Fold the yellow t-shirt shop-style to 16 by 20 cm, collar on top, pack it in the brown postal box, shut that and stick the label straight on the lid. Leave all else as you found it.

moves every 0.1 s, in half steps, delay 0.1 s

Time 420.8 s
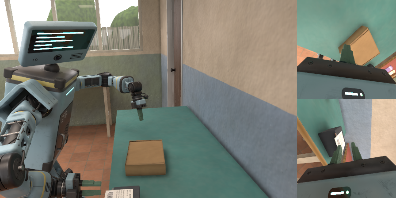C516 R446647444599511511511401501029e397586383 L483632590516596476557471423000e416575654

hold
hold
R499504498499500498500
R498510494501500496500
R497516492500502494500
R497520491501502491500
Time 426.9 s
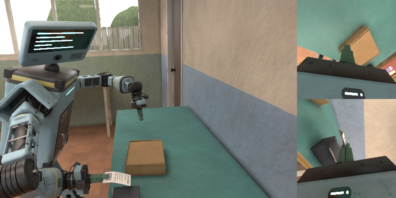C516 R454640456599500510500400500000e406596388 L483632590516596476557471423000e416575654

R513488550
R517492549500502500500
R520494550
R520496550501502502500e540534537
R521496548
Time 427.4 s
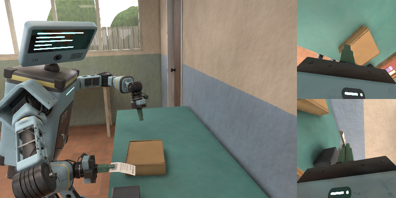C516 R458638469600500509500400500000e412603394 L483632590516596476557471423000e416575654

R520496544500502500500
R518496538
R513498531500502500500
R510498522
R504500511
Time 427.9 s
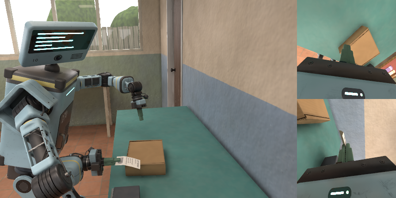C516 R463637480600500507500400500000e421611404 L483632590516596476557471423000e416575654

hold
hold
hold
R503500509 L506500492502504499500
R507500521501502502500 L510502482504508499510
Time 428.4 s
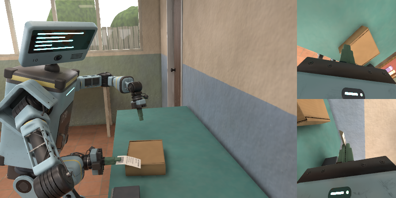C516 R463637480600500507500400500000e421612404 L483632590516596476556471423000e416575654

R513502531501502504500 L516502473506512498507
R516502539499502504500e526518538 L522502465508514497509
R517502547499502504500e524522545 L525504457509516497500
R518502553499502504500e509534544 L526504453512518498503
R521502554500502506500 L528502452512520498500
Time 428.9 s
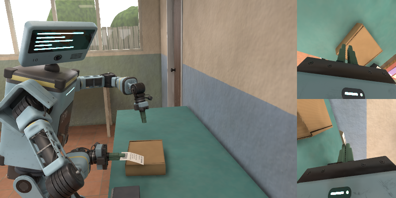C516 R467638492600504505504400500000e426619416 L490633579515597482543477413011e427574644

R518502553500502506500 L528504452511520496503
R519500555499502504500 L528502452511518496500
R519504555500502506500 L525504451511518496503
R519504555500502506500 L523506450509518497500
R519504555500500506500e521512554 L518508449509516497500
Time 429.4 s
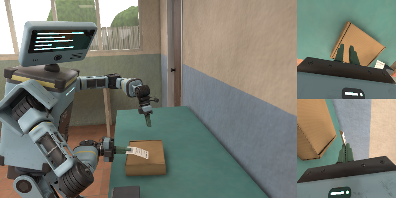C516 R472638506600509503509400500000e430624427 L496634567515598489528485405017e436574633

R517506555500500506500e519510555 L514510449509516497500
R517506554500502506500e515510554 L511514447508514497504
R517506554500502506500 L509514446508514497500
R517506555500500506500 L506516445508514499500
R517506555500500506500 L507516447508514499500
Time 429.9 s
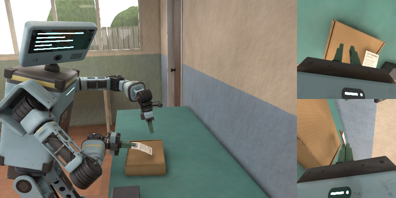C516 R477640521599514501514401500000e434627442 L499637552516599494513492401021e444575618

R517508554500502506500 L507516449508512497503
R515508550500502506500 L506514451508512497500
R513506544500500506500e507498544 L504512456506512498500
R510504535e507496533 L503508467504508499500
R509502525501500502500 L504506475504506499500
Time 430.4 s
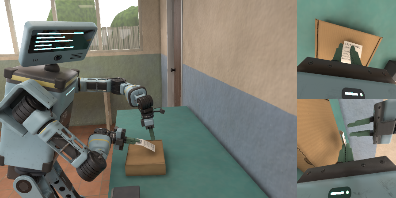C516 R482641534598520500520402500000e436629457 L501641539517599499502499400024e448576604

R505502513 L502504487
hold
hold
R498502501 L500504500
R498506501498498501500 L500506500
R498510501499496503500 L498510501
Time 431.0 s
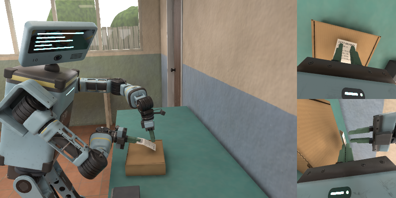C516 R482642537598520500520402500000e436629460 L501642537517598500500500400024e448577600

R497512499501496502500 L498512501
R497516499500496500500 L496516501
R498516501 L498518501499498498500
R496516501500498500500 L498518501
R494516502501498502500 L498518501
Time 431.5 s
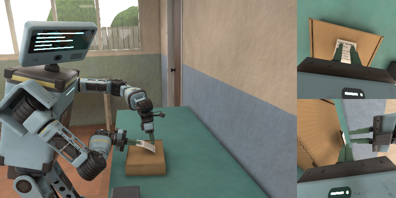C516 R482646537598521503521402501000e435630459 L501646537518598500501500400024e448578600

R496518499499498503500 L498518501
R496518499 L497518499
R496518499501500502500 L497518499
R496516499501500502500 L500518500
R496514499499500503500 L500516500
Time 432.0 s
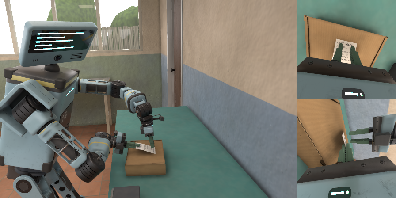C516 R480650537597523504523403501000e434631458 L500651537518598500501500400024e448581600

R496514499 L498514501
R496512501501500502500 L498512501
R498508501 L500508500
hold
hold
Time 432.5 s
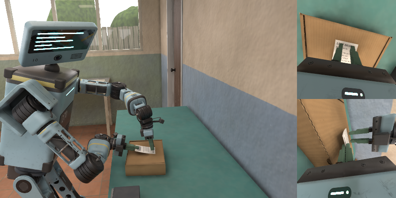C516 R479654537597524504524403501000e432632458 L500654537518598500501500400024e448583599

hold
L500502500
L500504500
L500506500
L500506500
L500506500
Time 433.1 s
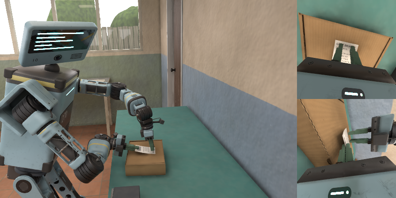C516 R479654537597524504524403501000e432632458 L500655537518598500501500400024e447583599

L500504500
L499504498
L499506498
L500506500
L501506502
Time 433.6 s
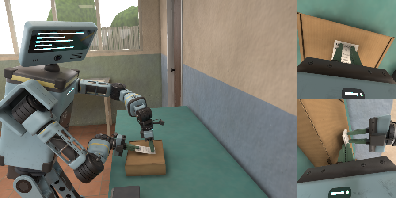C516 R480654537597524504524403501000e432632458 L500657537518598500501500400024e447584599

L500506500
L500506500
L500506500
L500500500
hold
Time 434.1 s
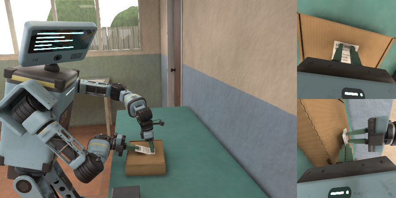C516 R480654537597524504524403501000e432632458 L500657537518598500501500400024e447585599

hold
hold
hold
hold
hold
L501504502
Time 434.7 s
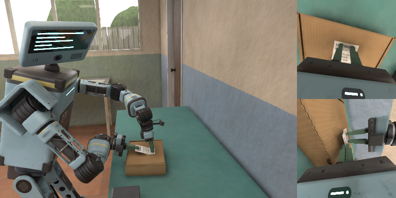C516 R480654537597524504524403501000e432632458 L500657537518598500501500400024e447585599

L501506502
L501508502
hold
L501506502
hold
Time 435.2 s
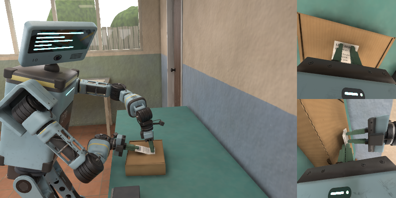C516 R479654537597524504524403501000e432632458 L500657537518598500501500400024e447585599

hold
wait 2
R500494500500500500516
R500490500
R500492500
R498494501
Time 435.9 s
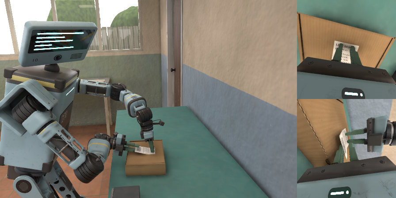C516 R480653537597524504524403501016e433632458 L500658537518598500501500400024e447585599

hold
R498500501
R492500501
R481498500
R470494498
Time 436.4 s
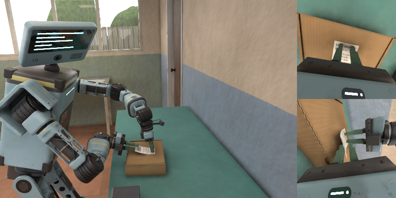C516 R479652537597524504524403501016e433632458 L500658537518598500501500400024e447585599

R459490493500500500511
R453488487
R455484480498500501508e469522483
R462482469e460526470
R471482459501498502500e464518458
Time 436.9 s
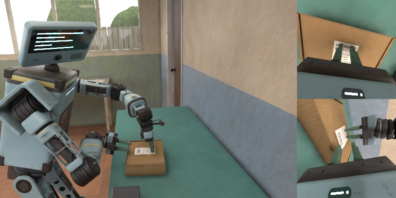C516 R467649534597525505525403501031e428636456 L500658537518598500501500400024e447585599

R483484451499498504500e480504448
R488484447499498504504
R490484448499496504500
R490484448499496504500
R490484448499498504500
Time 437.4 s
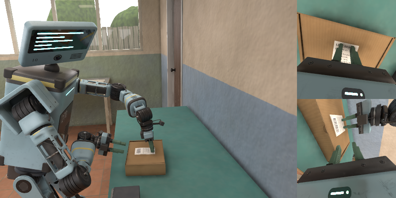C516 R461643520595529507529404503035e422636439 L500657537518598500501500400024e447585599

R490486448500498506504
R492486452500498506500e499478448
R491486456499498504500
R494490466499498503500
R496494476
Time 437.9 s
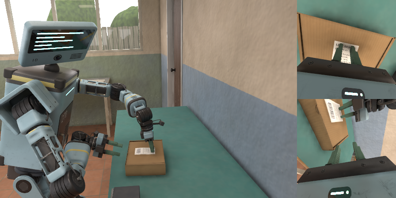C516 R459639507594534510533406504039e420631425 L500657537518598500501500400024e447585599

hold
hold
hold
R502500499
hold
L496506501
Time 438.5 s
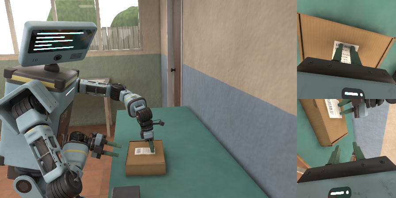C516 R458639504594534510534406504039e420630424 L500657537518598500501500400024e447585599

R500500500 L490506501
L484506502
L483508500499500503500
L483508500
L483508500
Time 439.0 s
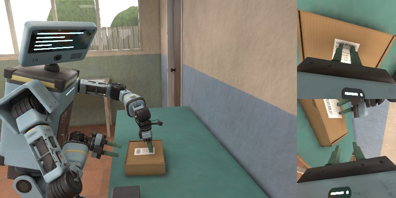C516 R458639504594534510534406504039e420630424 L497658537518598500501499400024e447585600

L484508502
L484508502
L484508502
L483508500
hold
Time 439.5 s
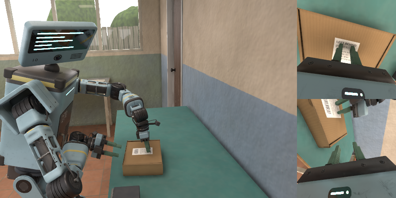C516 R458639504594534510534406504039e420630424 L494658537518598500501500400024e447584602

L494508500
hold
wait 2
L498496501500500500500
L494492500
L489490500
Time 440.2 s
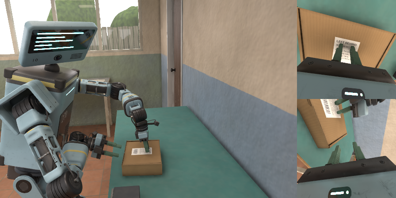C516 R458639504594534510534406504039e420630424 L492657537518598500501500400024e447584603

L479492501
L475498500
L475504500
L483510500
L491510499
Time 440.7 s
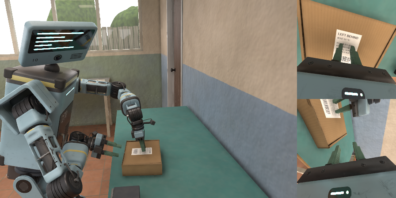C516 R458639504594534510534406504039e420630424 L487656537518598500501500400024e446583606

L496508499
hold
hold
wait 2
L502504499
L502508499
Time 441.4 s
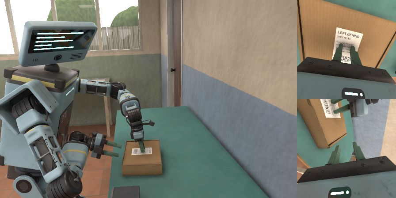C516 R458639504594534510534406504039e420630424 L486657537518598500501500400024e446584606

L500508500
L500510500
hold
L500508500
hold
hold
L500506500
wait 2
L500496500
L498490501
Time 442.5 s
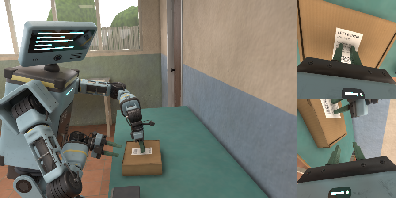C516 R458639504594534510534406504039e420630424 L486657537518598500501500400024e446584606

L485488499
L468494500
L460500501
L460504499
L472508499501500502500
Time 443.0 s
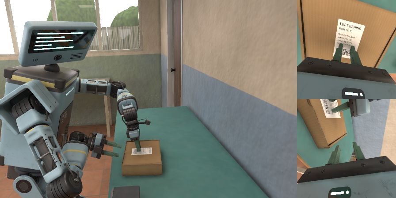C516 R458639504594534510534406504039e420630424 L480656537518598500501499400024e446583608

L487510500
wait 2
L500500500
hold
L500502500
L500504500
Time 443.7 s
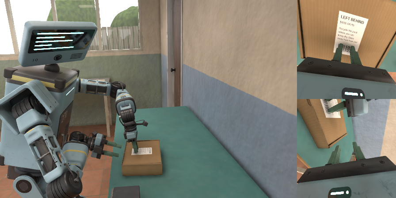C516 R458639504594534510534406504039e420630424 L477657537518598500501500400024e445584609

L502506499
L502506499
L502506499
L500508500
hold
L500506500
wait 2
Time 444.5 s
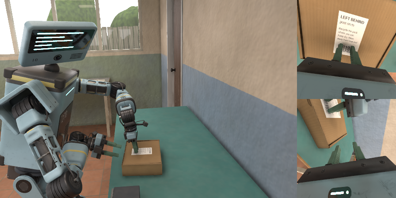C516 R458639504594534510534406504039e420630424 L477658537518598500501500400024e445585609

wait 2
R501498496500500500503 L500492500
R502498487501500497508 L498478501500500500503
R501498478 L494456506497498499500
R500498475501500496514 L488444515496494499515
R498496471500500494500 L485440529496490499500
R499496466500500494520 L479442543494488500512
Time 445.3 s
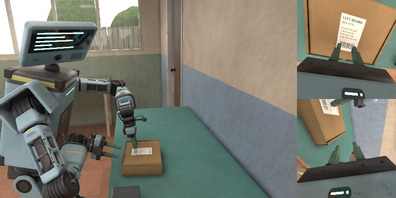C516 R458638500594532510532405503039e418628419 L476649538518598499503498400040e445580612

R500496464500500494500 L477444550492486501500
R501496466500500494509 L477446550490486501510
R501496466502500493500 L476450553489486500500
R500496464502500493506 L476458559491486499507
R500496464500500494500e489468463 L476470564492486501500
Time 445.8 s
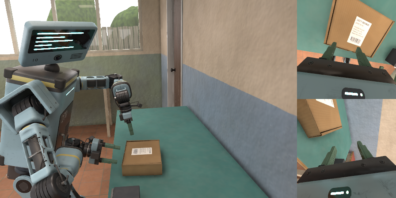C516 R458637490596525510525403503071e413620407 L469633554519598492517489402068e436573634

R501496466500500494506 L473480569490484501507
R503496467502500493500 L474486571490484501500
R501498466500500494506 L473488573492486501506
R500498464500500494500 L475488572491486499500
R500496464502500493505 L474488571491486499506
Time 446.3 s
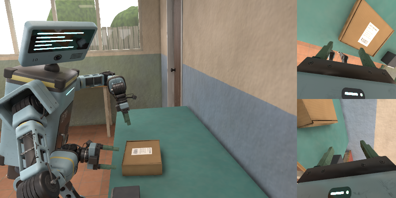C516 R459636480598519511519402502083e409612398 L462627573521597486530480407082e418572653

R500496468 L474488566492486501500
R499496473501500496500 L479490556492488501500
R501496478 L486492545494492500500
R500498483499500498500 L488496532498494501500
R501498491499500498500 L493498517
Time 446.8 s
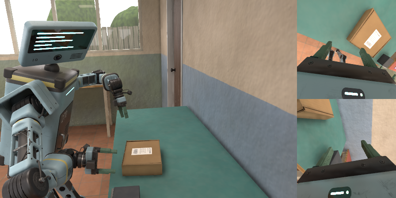C516 R458635473598515511515401501088e405605392 L456625589523596482540473412088e401571664

R501500497499500498503 L499500504500498500503
hold
hold
hold
hold
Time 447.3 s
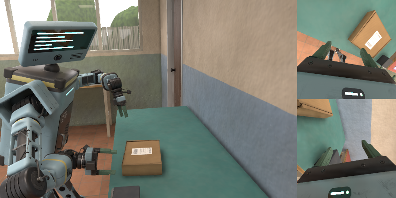C516 R459635472598514511514401502091e405605392 L456624590523596482541474413091e400571664

hold
hold
hold
hold
hold
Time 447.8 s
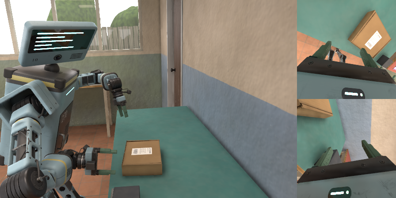C516 R459635472598514511514401502091e405605392 L456624590523596482541474413091e400571664

hold
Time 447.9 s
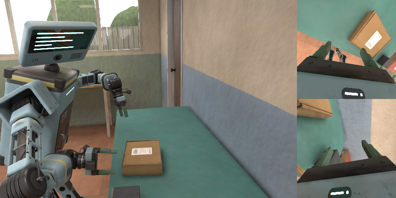C516 R459635472598514511514401502091e405605392 L456624590523596482541474413091e400571664

hold
hold
hold
hold
hold
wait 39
done
